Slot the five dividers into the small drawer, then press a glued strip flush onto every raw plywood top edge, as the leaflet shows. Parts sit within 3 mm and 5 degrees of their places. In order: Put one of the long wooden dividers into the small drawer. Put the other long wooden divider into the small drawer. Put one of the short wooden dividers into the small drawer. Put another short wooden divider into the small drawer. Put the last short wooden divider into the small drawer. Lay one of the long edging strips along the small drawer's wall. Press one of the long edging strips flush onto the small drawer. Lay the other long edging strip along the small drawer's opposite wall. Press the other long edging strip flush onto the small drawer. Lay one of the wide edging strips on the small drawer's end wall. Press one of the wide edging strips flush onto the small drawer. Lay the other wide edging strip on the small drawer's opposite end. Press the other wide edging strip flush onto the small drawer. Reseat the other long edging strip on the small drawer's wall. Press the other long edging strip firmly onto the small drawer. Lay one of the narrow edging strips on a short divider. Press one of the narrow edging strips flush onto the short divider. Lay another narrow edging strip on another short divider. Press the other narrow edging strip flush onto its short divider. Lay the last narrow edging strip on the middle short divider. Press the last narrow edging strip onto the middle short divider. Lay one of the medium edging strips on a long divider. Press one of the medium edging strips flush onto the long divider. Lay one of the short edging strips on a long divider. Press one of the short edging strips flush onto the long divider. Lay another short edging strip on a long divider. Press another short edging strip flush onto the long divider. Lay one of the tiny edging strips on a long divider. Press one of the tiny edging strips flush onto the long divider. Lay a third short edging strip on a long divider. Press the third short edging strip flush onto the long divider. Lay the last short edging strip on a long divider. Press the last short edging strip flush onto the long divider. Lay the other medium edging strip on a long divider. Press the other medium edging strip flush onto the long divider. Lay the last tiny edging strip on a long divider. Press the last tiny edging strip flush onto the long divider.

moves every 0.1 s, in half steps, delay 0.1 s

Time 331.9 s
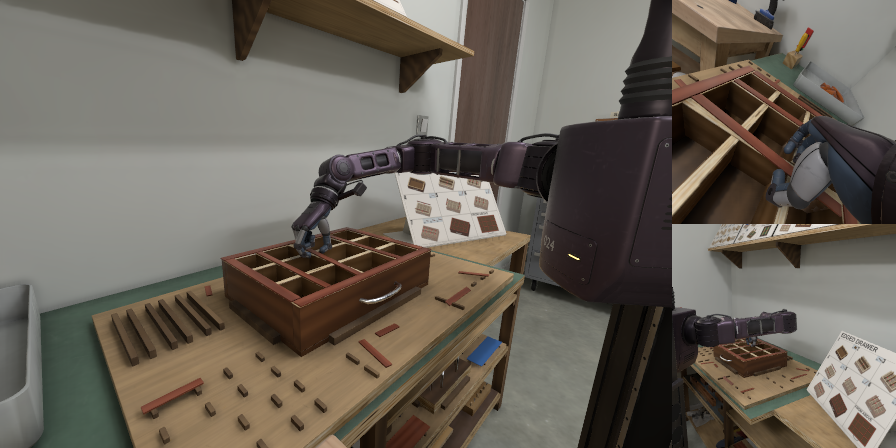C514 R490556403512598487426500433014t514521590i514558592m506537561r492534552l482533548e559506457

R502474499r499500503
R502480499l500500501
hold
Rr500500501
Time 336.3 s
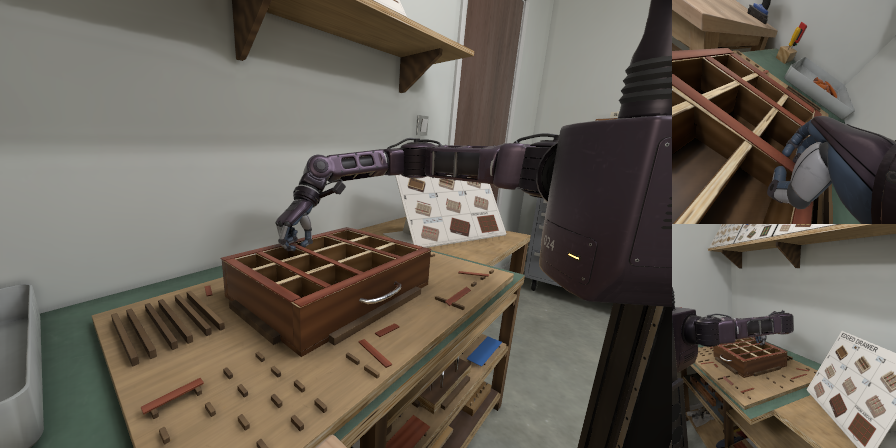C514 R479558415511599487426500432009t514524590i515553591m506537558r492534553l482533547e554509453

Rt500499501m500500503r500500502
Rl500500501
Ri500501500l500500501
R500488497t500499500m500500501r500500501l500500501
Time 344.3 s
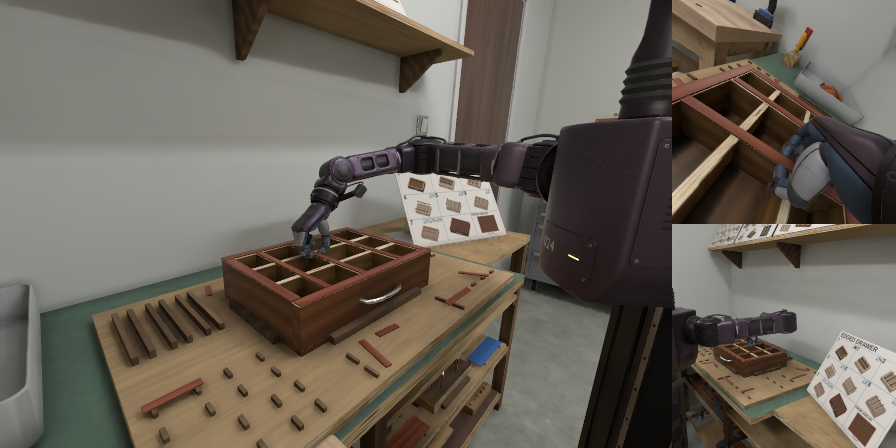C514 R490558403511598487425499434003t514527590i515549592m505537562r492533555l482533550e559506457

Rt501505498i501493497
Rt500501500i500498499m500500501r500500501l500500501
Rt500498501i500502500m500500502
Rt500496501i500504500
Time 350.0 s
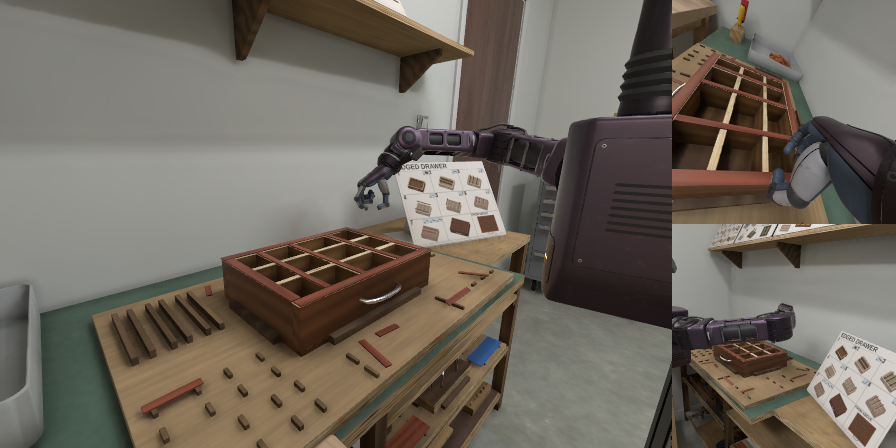C514 R529540441503598483402499482013t515521591i514557591m505537562r492533555l482533550e619500450

B506517426
B506516433
B504514442
B503512450
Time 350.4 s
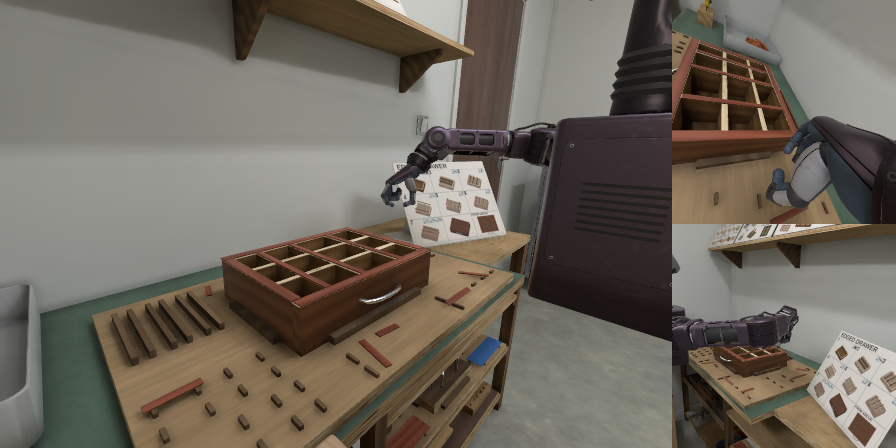C514 R546540450499598483400499503013t515521591i514557591m505537562r492533555l482533550e635500441

B503510459
B502507471
B501504482
hold
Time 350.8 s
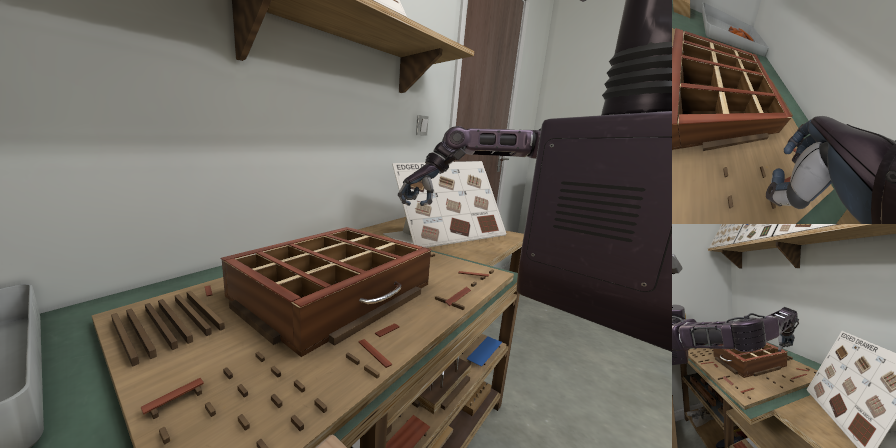C514 R556540453497598483401499513013t515521591i514557591m505537562r492533555l482533550e643500435

hold
hold
hold
hold
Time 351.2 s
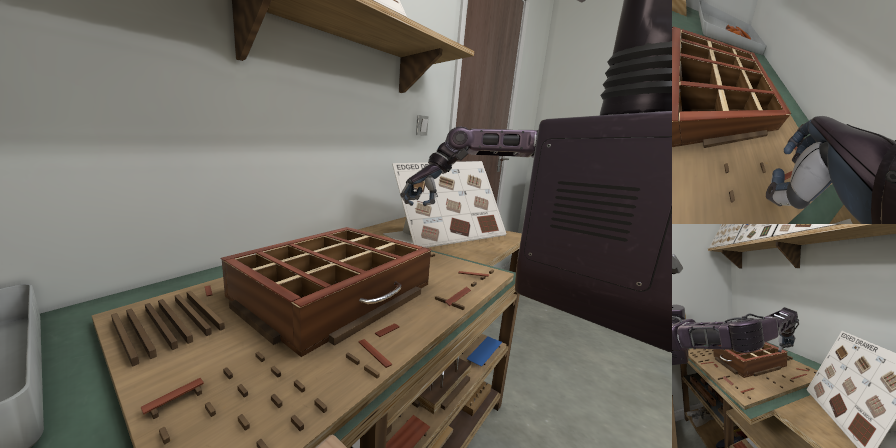C514 R556540453497598483401499514013t515521591i514557591m505537562r492533555l482533550e643500435

R498500497499502498500
R495502496494508495500
R489506495489514491500
R484510494484522484500
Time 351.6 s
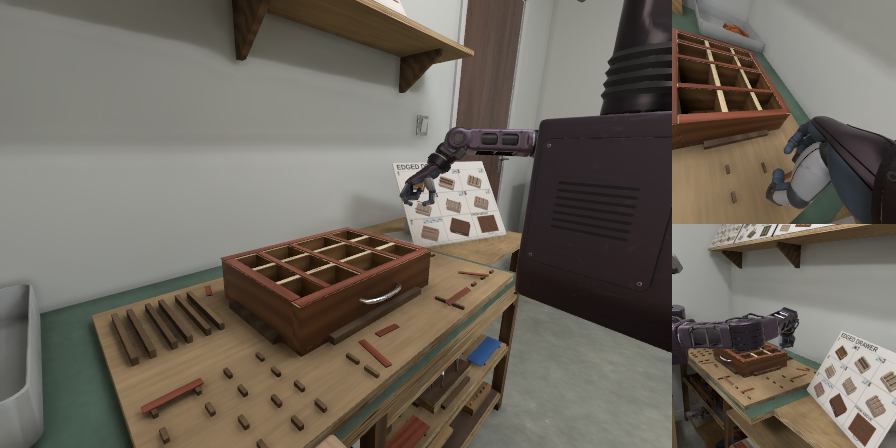C514 R556540452499598480402502517013t515521591i514557591m505537562r492533555l482533550e642500435

R478514493481530480500
R474516494479538473500e455478510
R472518495478546469500e447468508
R472516498480556465500e439464507
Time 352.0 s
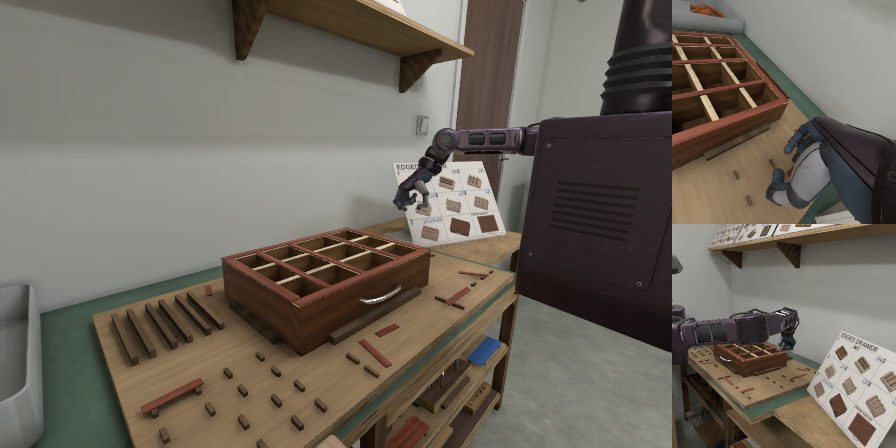C514 R552543451507594466409521537013t515521591i514557591m505537562r492533555l482533550e635497437

R471516501483564463500e432464504
R470514506488572462500e428462499
R473512514496580463500e425458495
R475506520506584464500e426456489
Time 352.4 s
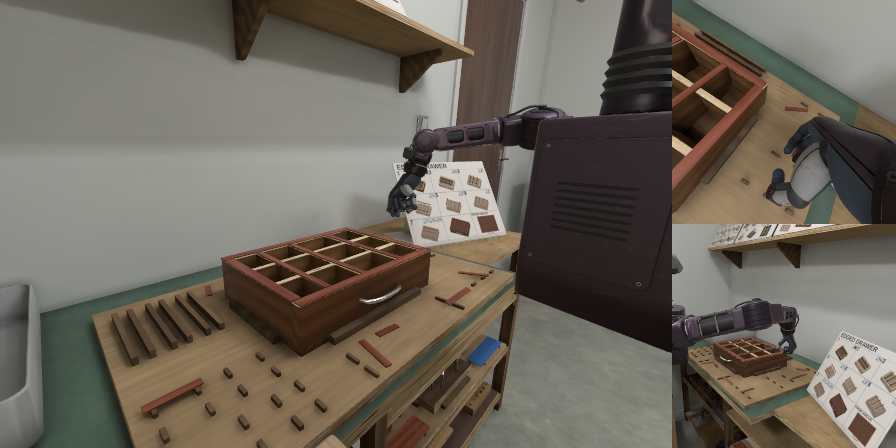C514 R546546452510586450449548572013t515521591i514557591m505537562r492533555l482533550e618488438

R479500525514588468500e425456485
R480492534522588472500e426458479
R485484538531588478500e428460475
R489476540537582483500e433462472
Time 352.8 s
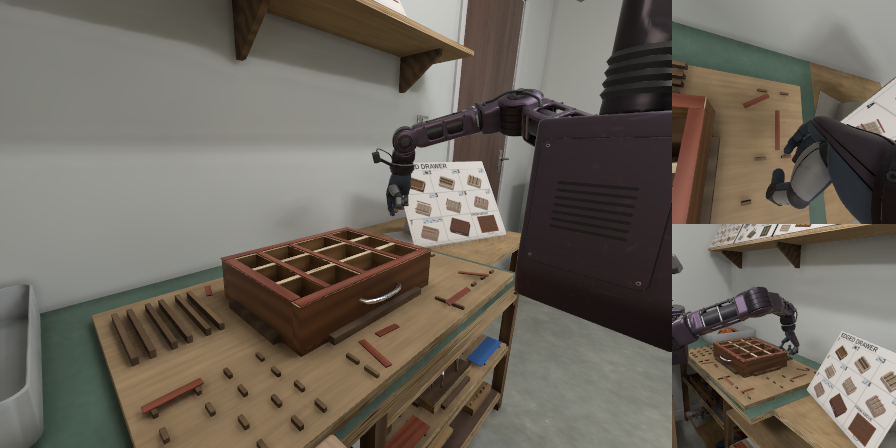C514 R542546458501590456502544590013t515521591i514557591m505537562r492533555l482533550e606481435

R490468541542578490500e438462468
R492462537543570494500e445468468
R493458535543564499500e451472469
R496460530540554501500e459476470
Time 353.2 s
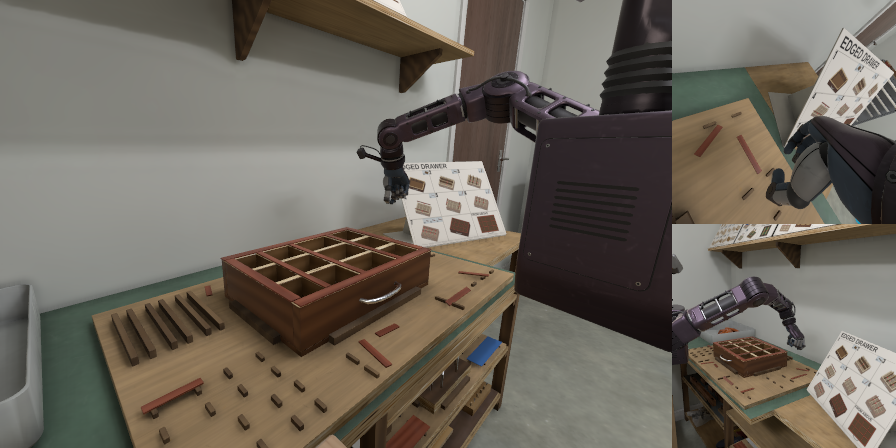C514 R540539469491599489555515582013t515521591i514557591m505537562r492533555l482533550e592473428

R497462524535542504500e467480474
R497468517528530505500
R497478510520520503500
R500488503510510500500
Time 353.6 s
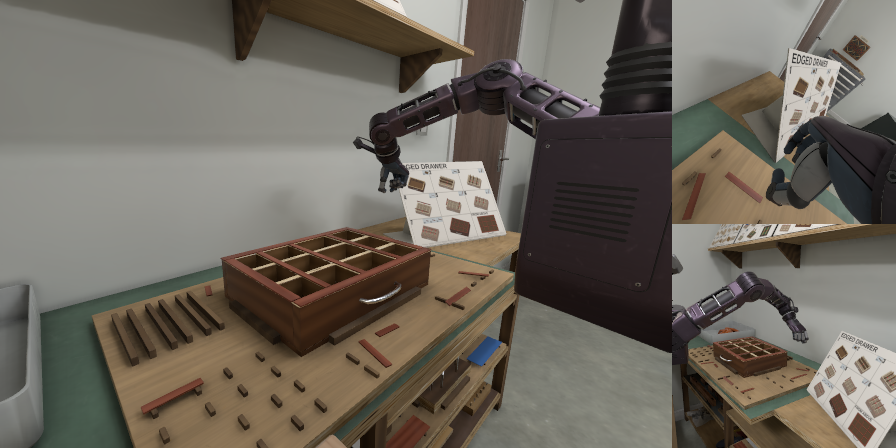C514 R540533474488599511573501568013t515521591i514557591m505537562r492533555l482533550e586470424

hold
hold
R499500498500500500500
hold
hold
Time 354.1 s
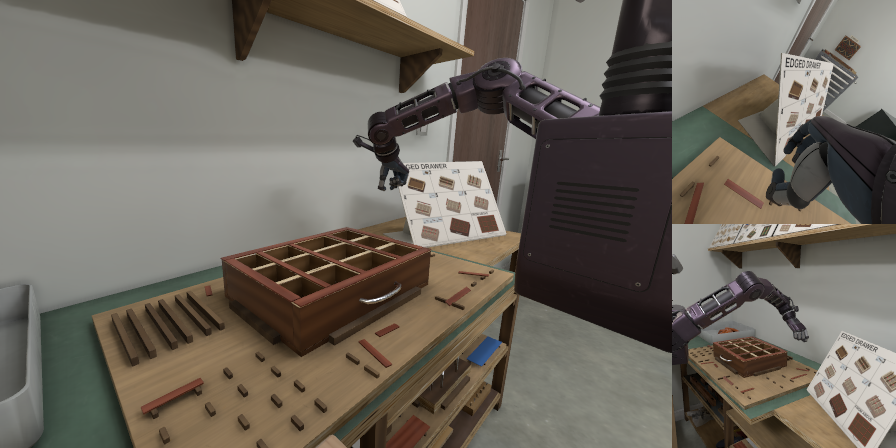C514 R540532474488598513574500567013t515521591i514557591m505537562r492533555l482533550e586470424

R498514497
R496532498
R496560501
R495582503e480538514
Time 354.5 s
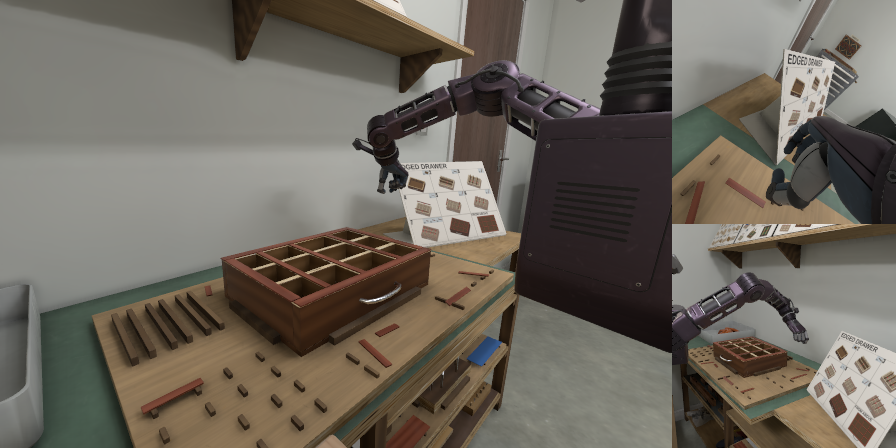C514 R539535474488599513574500567013t515521591i514557591m505537562r492533555l482533550e585471425

R495602503
R495610503e483568524
R496604501e490574527
R497592500e496574525
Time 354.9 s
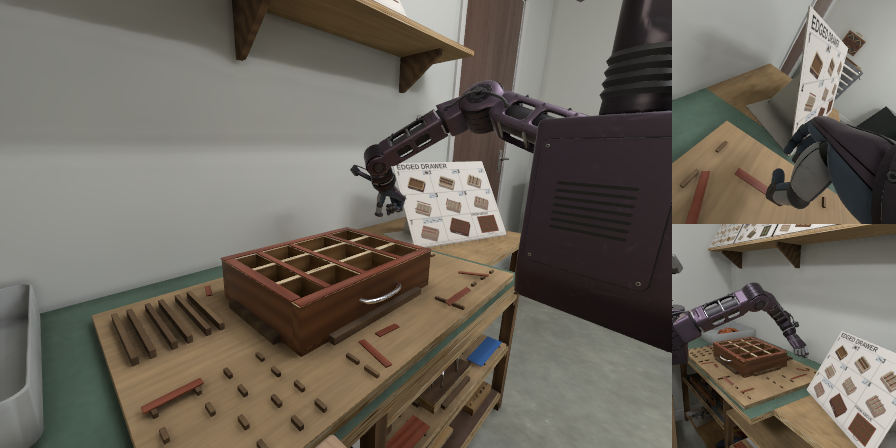C514 R538555475488599513574500567013t515521591i514557591m505537562r492533555l482533550e581482428

R499570498e497558517
R499546498
R500524497
hold
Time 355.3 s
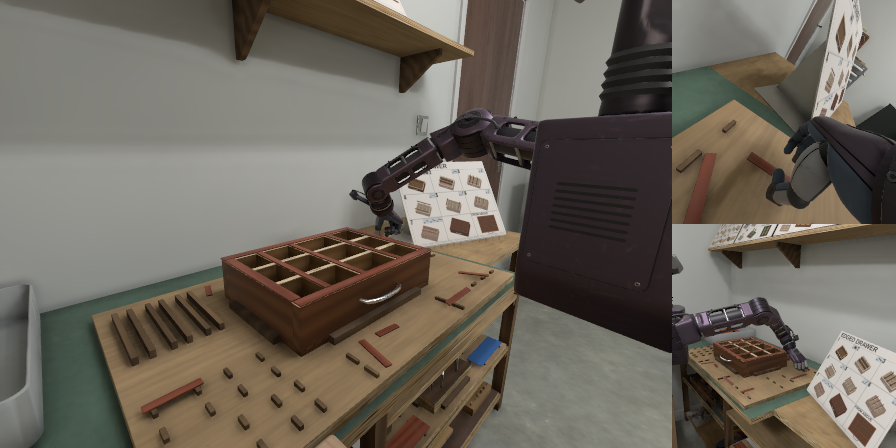C514 R538570476488599512574500567013t515521591i514557591m505537562r492533555l482533550e580494432

hold
hold
R499498498
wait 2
R499508498
R499520498
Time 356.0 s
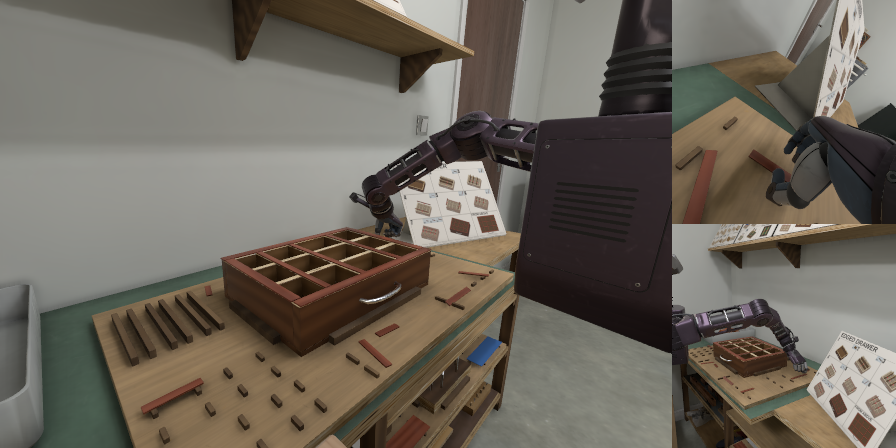C514 R538571476488599513574500567013t515521591i514557591m505537562r492533555l482533550e580494432

R499524498
R499522498501500502500
R500514497e503520508
R500508497e507516507
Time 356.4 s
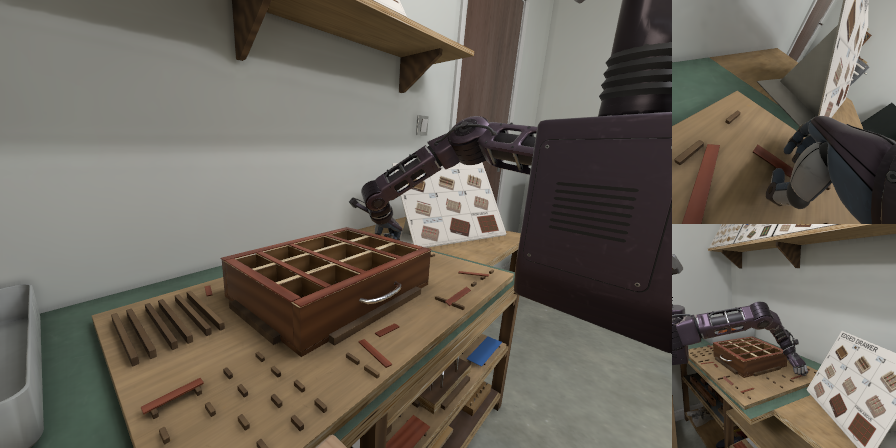C514 R538575476488598513574500567013t515521591i514557591m505537562r492533555l482533550e579497432

R500502497e503510505
Re501504502
hold
Rt500505500i501495500
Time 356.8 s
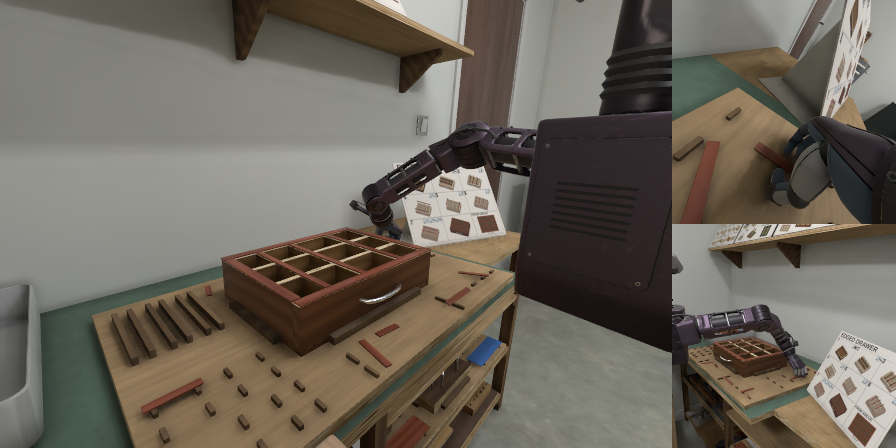C514 R538577476488598513574500567013t515521591i514557591m505537562r492533555l482533550e581500433

hold
Ri501495500
Ri500495500
Rt500501500i500495500
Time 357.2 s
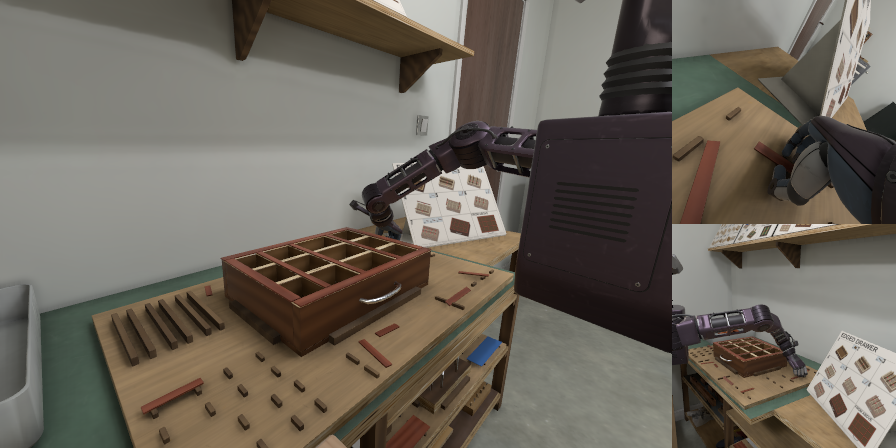C514 R538577476488598513574500567006t515526591i515552592m505537562r492533555l482533550e581499433

Rt500501500i500495500
Rt500502500i501495500
Rt500503500i501495500
Rt500500499i500499499
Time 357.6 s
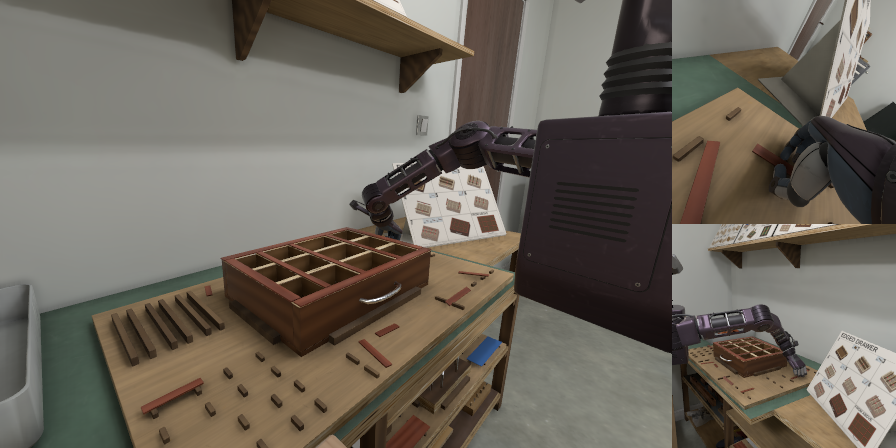C514 R538576476488598513574500567002t515527591i516547593m505537562r492533555l482533550e581499433

Rt500503498i500497498m500500499r500501499l500500499
Rt501505497i501496497m500500497r500500497l500500498
R499492498t501507497i501494497l501500498
R500484497m500500497l501500498
R500474497m500500497r500500498l501501498
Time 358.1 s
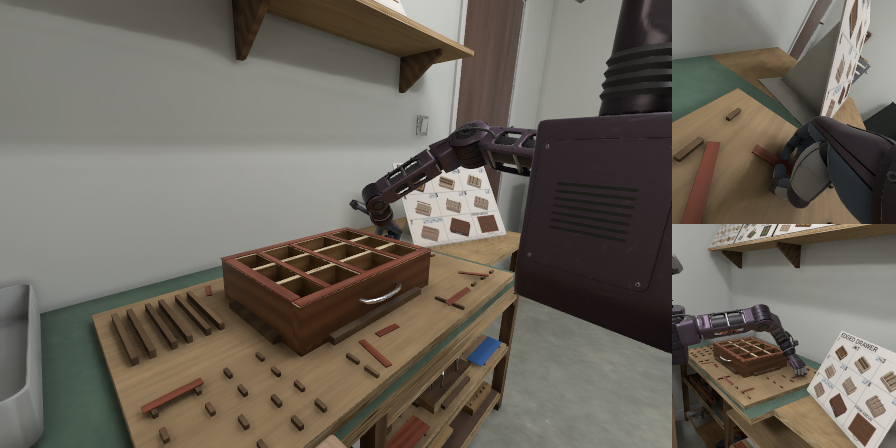C514 R538576476488598513574500567003t515527591i516547592m505537560r492533553l482533548e581499433

R500468497r500500498
R499468498m500500497r500500498l500500498
R499474498
R499484498m500500498r500500498l500500498
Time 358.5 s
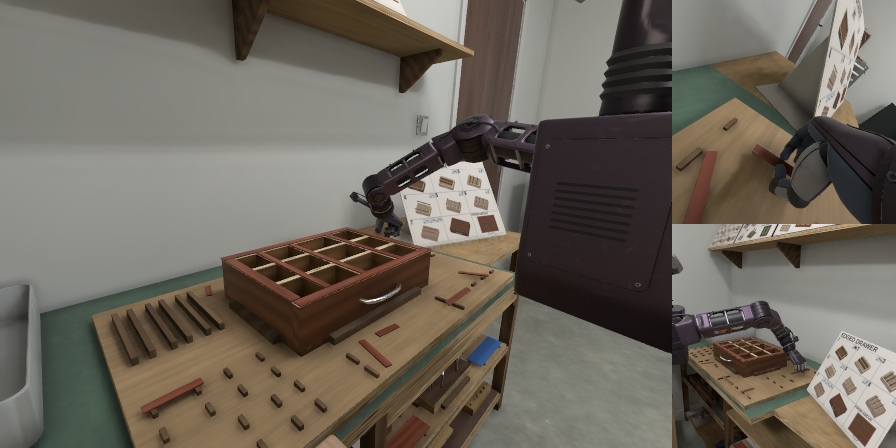C514 R538570476488598513574500567003t515527591i515547592m505537556r492533551l482534546e582495433

Rm500500498r500500498
hold
Rm500501498r500501498l500501498
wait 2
R498480494502498499500
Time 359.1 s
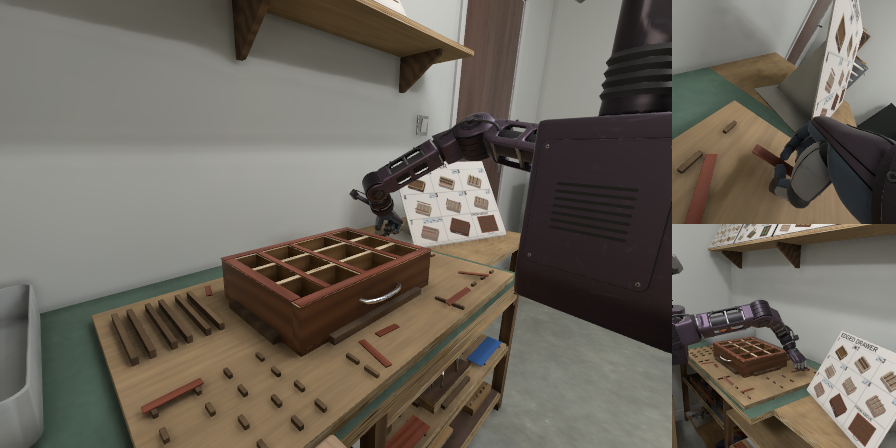C514 R538569476488598513574500567003t515527591i515547592m505538553r492534548l482535543e582495433

R495458489502494499500r499501500
R484438474500484500500
R474432460500472500500e514444488
R460438440500458500500e510440483
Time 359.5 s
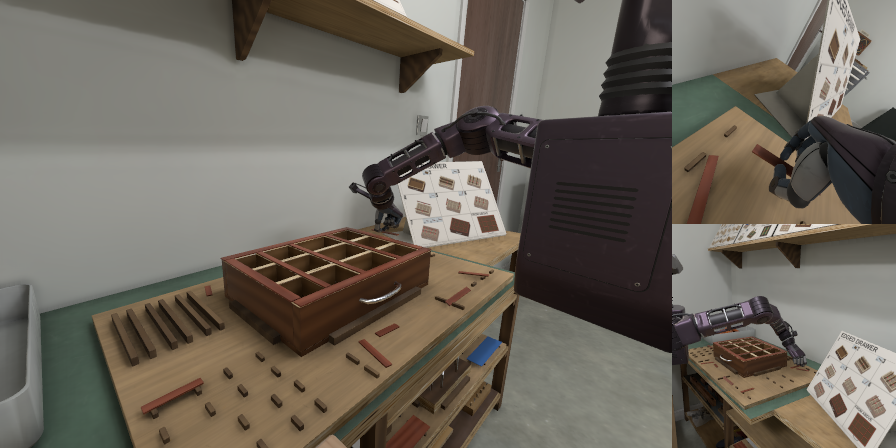C514 R537562474487598513571500571003t515527591i515547592m505538553r492535547l482535543e584490433

R451450427501448502500r500501499e507448483
R445468419501442502500e506460484
R445478419501440502500
R445488419500440500500
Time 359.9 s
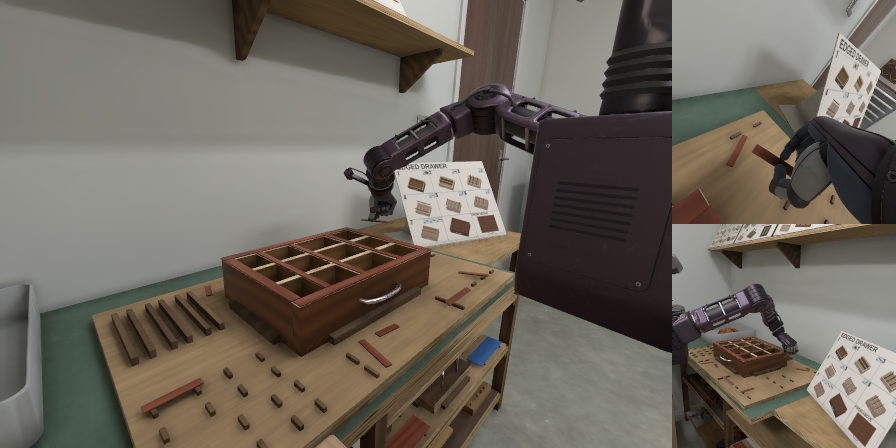C514 R526552459483598508538499592003t515527591i515547592m505538553r491536547l482535543e585478428

R445492419498442501500
R445498419498442501500
R445500419500442503500e495512503
R445502419500440503500e494528512
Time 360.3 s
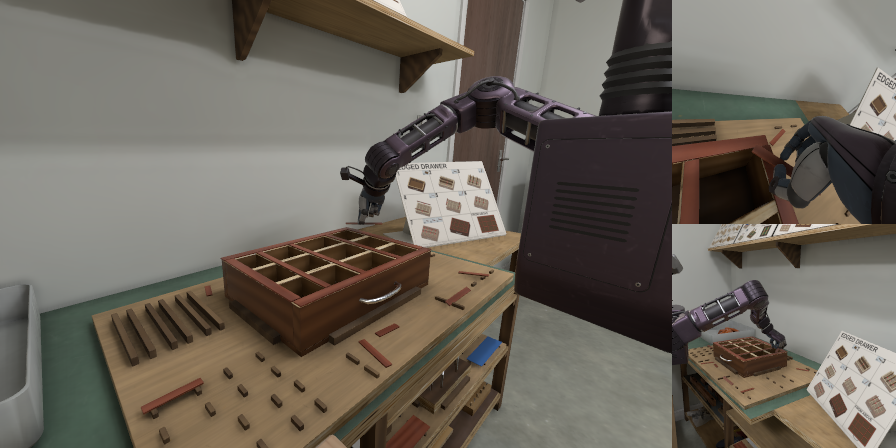C514 R516550445481598501503500600003t515527591i515547592m505538553r491536547l482535543e584477427

R445500419500440503500e492532513
R446502421498442501500
R445504419498442501500
R448506427500446503500
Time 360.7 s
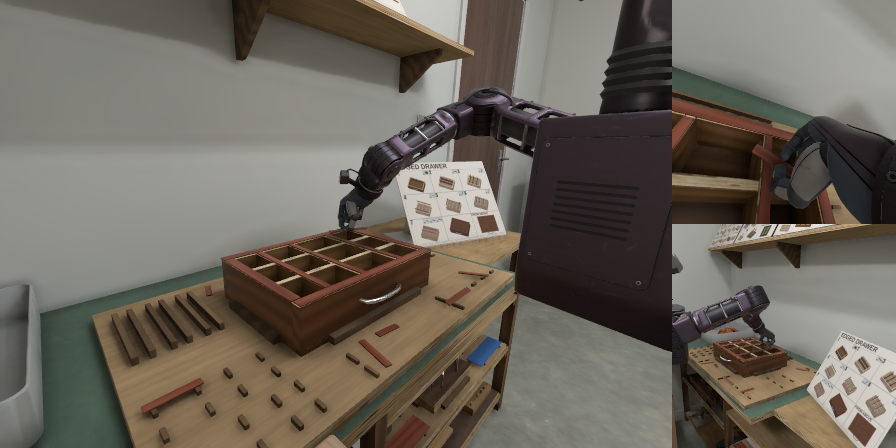C514 R503551426482598491458500591003t515527591i515547592m505538553r491536547l482535543e581483429

R456510438500454503500
R470514455498468501500
R481516470498480501500
R491510487500490500500
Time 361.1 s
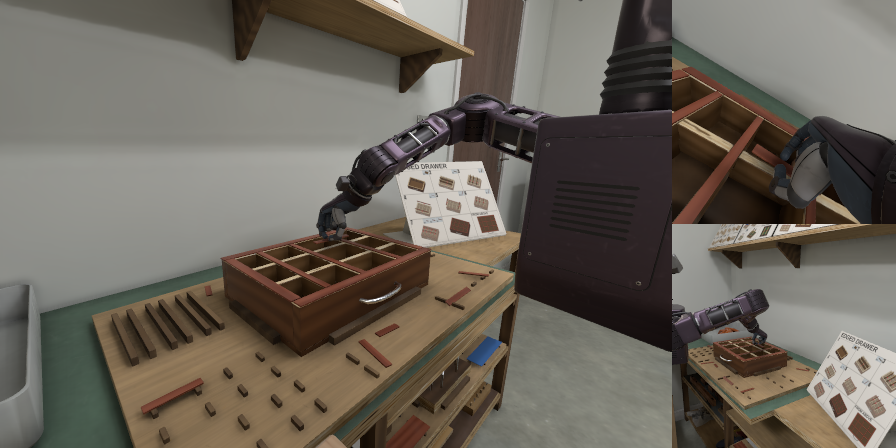C514 R496553416484598486435500576003t515527591i515547592m505538553r491536547l482535543e577485428

hold
hold
R500498497
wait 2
R502502499
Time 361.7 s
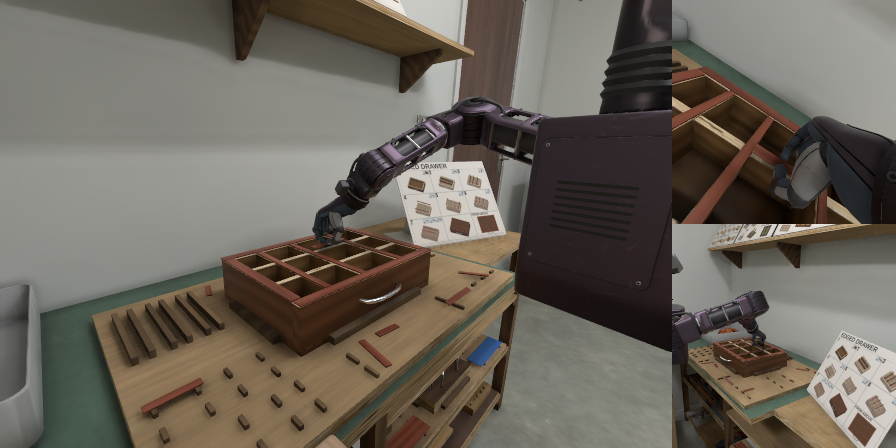C514 R495554414484598486432500573003t515527591i515547592m505538553r491536547l482535543e576487428

R503506498502502499500e497496495
R503508498
R500506497
R500506500
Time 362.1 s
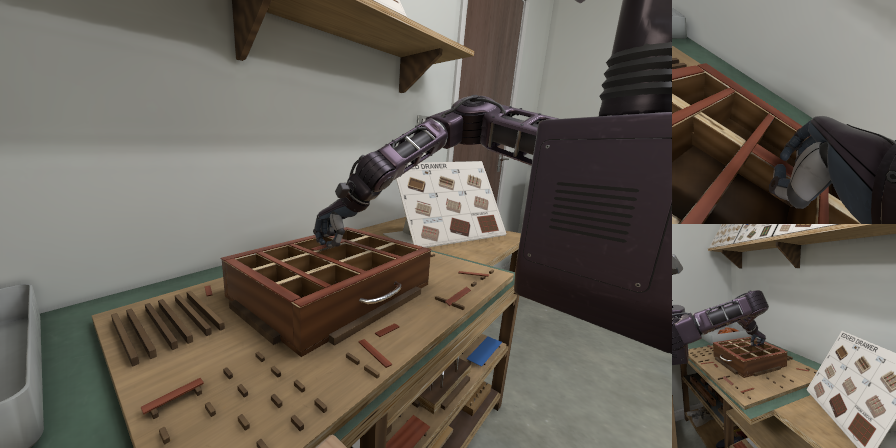C514 R495555414485598486433500574003t515527591i515547592m505538553r491536547l482535543e576486427

R500506500
R502506499
R500506497
R500504497
Rt500504499i501495498
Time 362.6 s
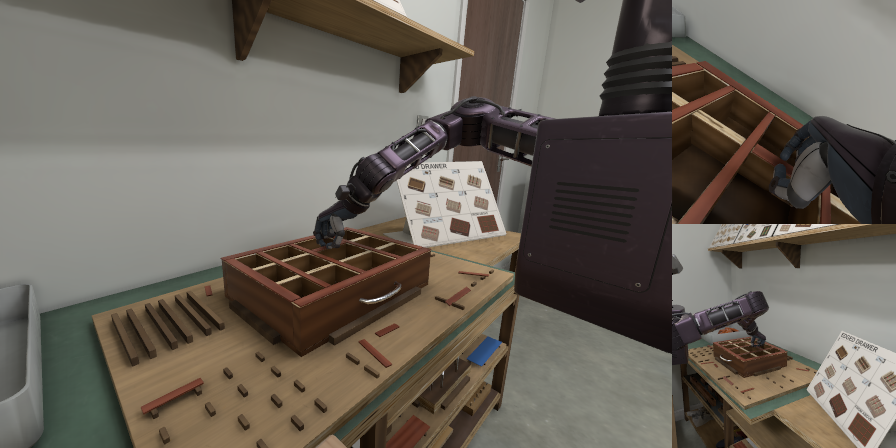C514 R495556414485598486433500574003t515527591i515547592m505538553r491536547l482535543e576487427

R500500497t500501499i500498499
R500498497t500499500i500501500
Rt500497500i500503500
R500496497t500494500i499506500
R507490495i499510500m500499504r500500503l500500502
R517484493t500497500m500500505r500499503l500499503
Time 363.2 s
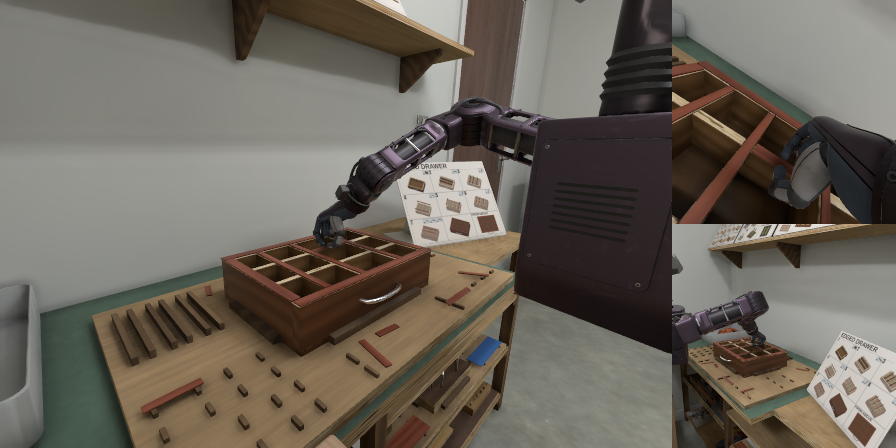C514 R495556414485598486433500574009t515523590i515551592m505538553r491536547l482535543e576487427

R526486491m500500505r500498506l501498505
R527494490i500501500m500500505r500500504l500499503
R519502492m500499504r500500503l500500503
R508508494m500499504r500500502l500500502
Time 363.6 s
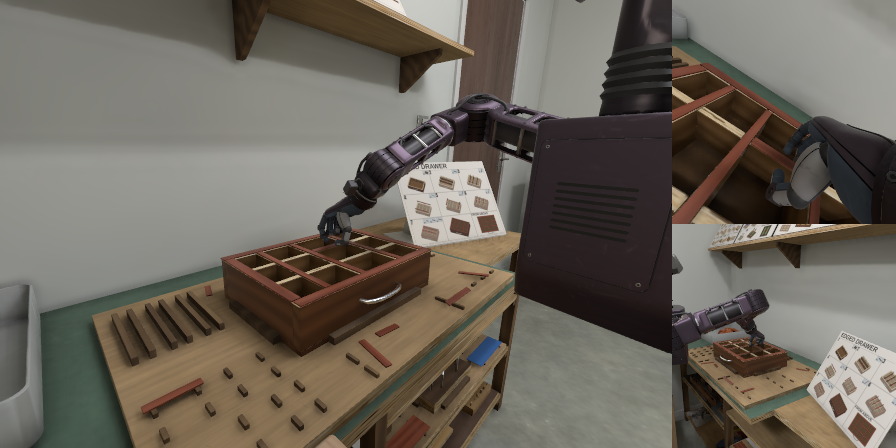C514 R500554413485598486433500574014t515521590i514558592m505537559r492534552l482533547e579485428

R500514497r500500502
R499516498
R499512498r500500501l500500501
R500508497
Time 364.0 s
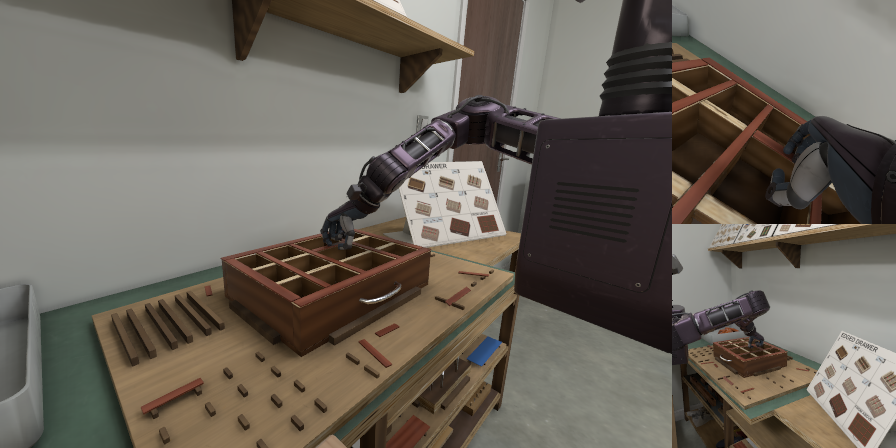C514 R500556413484598486433500574013t515521590i515557591m505536562r492535555l482533549e579486429

R500508497r500499501
hold
Ri499501502
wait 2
R500492497i499502503e498486494
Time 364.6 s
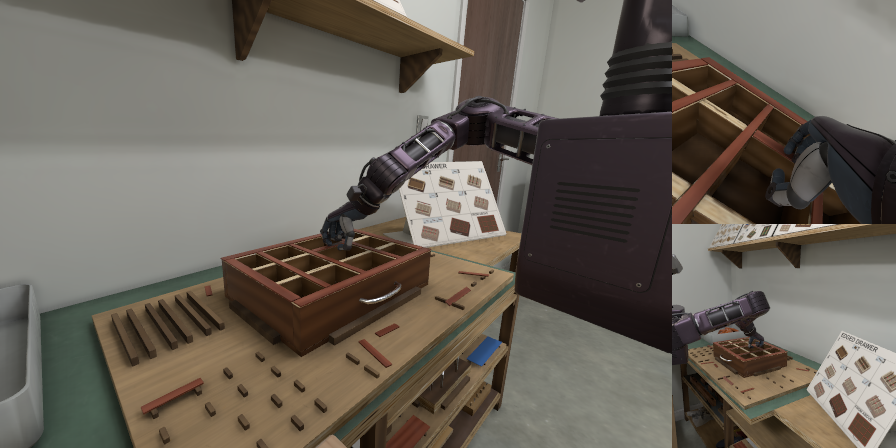C514 R500556413484598487433499574013t515521590i514557590m505536563r492534556l482533550e579487429

R500476497
R500464497
R500466497i500499499
R500478497
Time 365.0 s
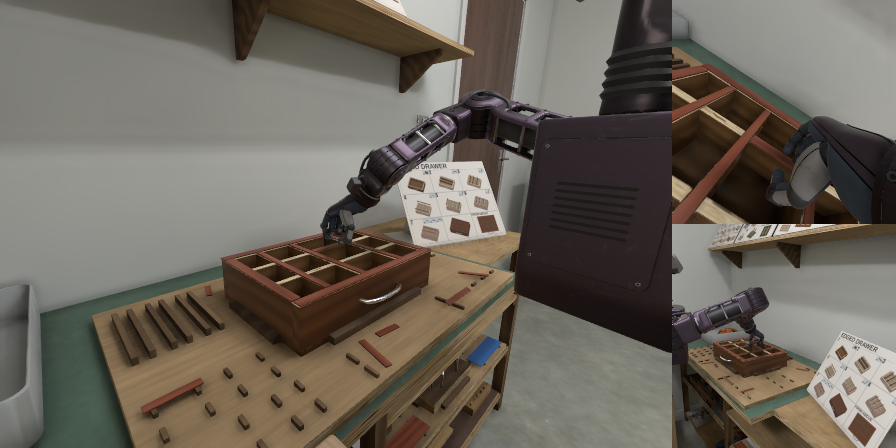C514 R501551413485598486433500574014t515521590i514559593m505536563r492534556l482533550e580483428

R499490498
hold
hold
hold
B496499498
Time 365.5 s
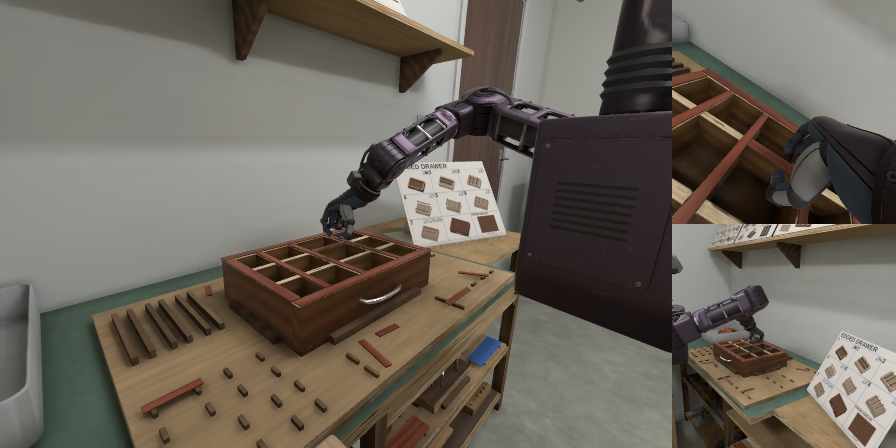C514 R500550413485598486433500574013t515521590i514557592m505536563r492534556l482533550e581482428

B486496492
B471492484
B457488477
B447486472
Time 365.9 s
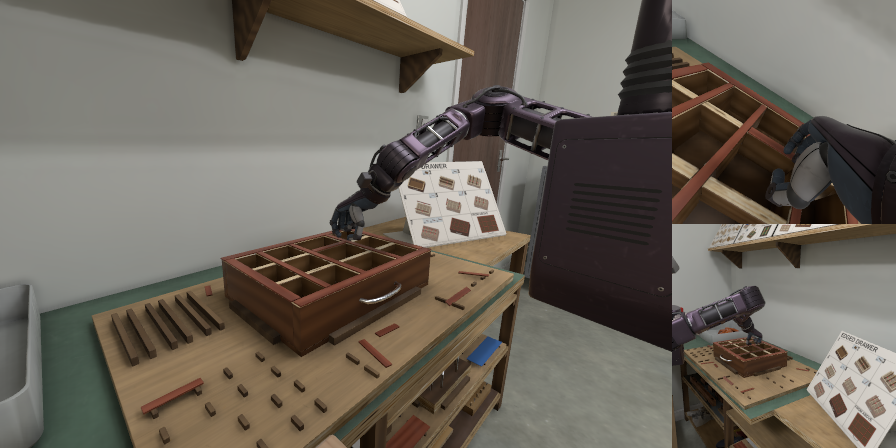C514 R508550410485598486435500576013t515521590i514557592m505536563r492534556l482533550e587481424

B442485469
B442485468
B447486471
B457489476
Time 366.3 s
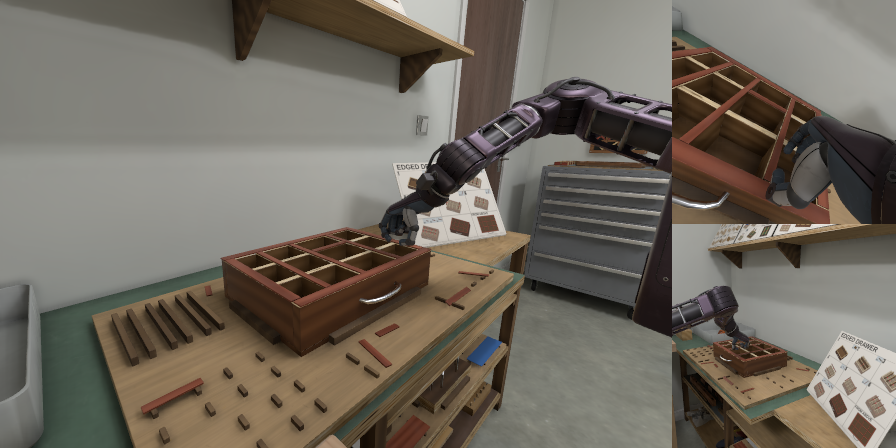C514 R534549399483598488442500581013t515521590i514557592m505536563r492534556l482533550e612481407

B471492484
R494504502 B486496492
hold
hold
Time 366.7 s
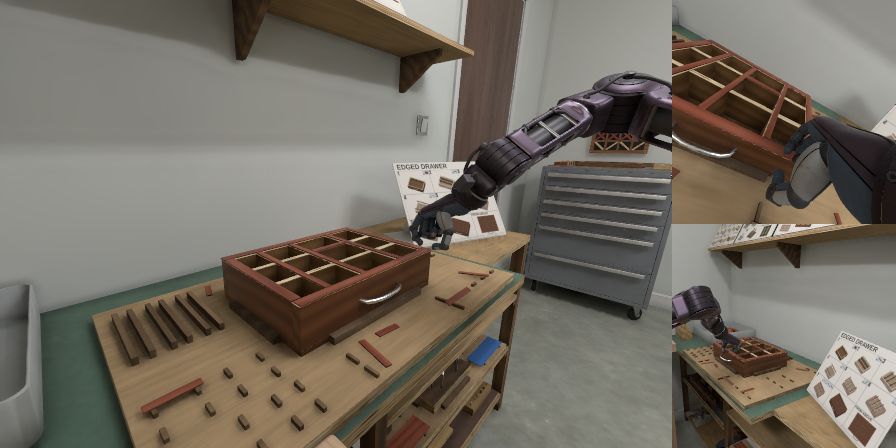C514 R545549394483598489445500584013t515521590i514557592m505536563r492534556l482533550e626482396

hold
hold
hold
hold
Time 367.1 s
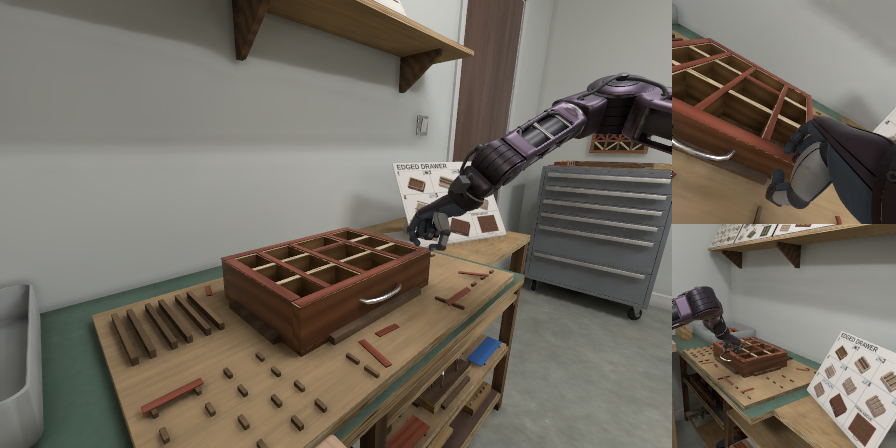C514 R545550394483598489445500584013t515521590i514557592m505536563r492534556l482533550e626482397

hold
R509500506500510500500
R522500514500520500500
R539502524502534499500
R552504532502544499500
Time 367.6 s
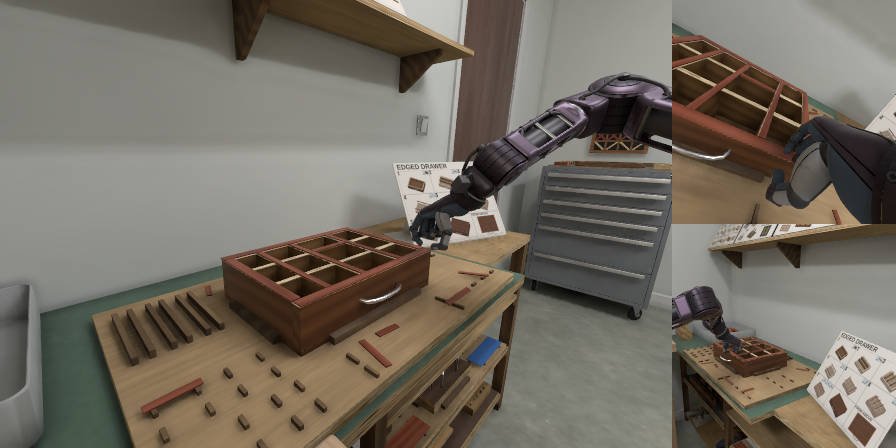C514 R548550396482598490453500588013t515521590i514557592m505536563r492534556l482533550e628481397

R561504538500554497500e518490502
R565504542500558497500e516488498
R565508542500558497500e509476491
R565512542500558497500e503478490
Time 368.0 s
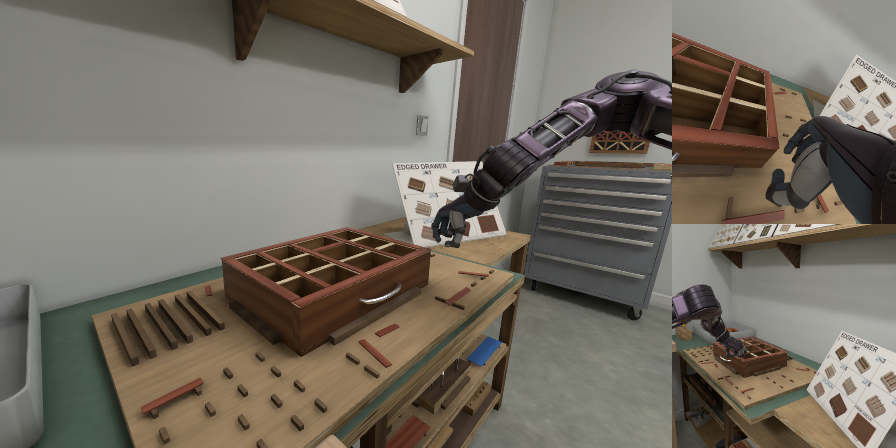C514 R558551404481598497484500599013t515521590i514557592m505536563r492534556l482533550e631480397

R565514542500560497500e501482492
R566518544500560497500e497486492
R565528542500558497500e496498498
R562538542500556497500e499516508
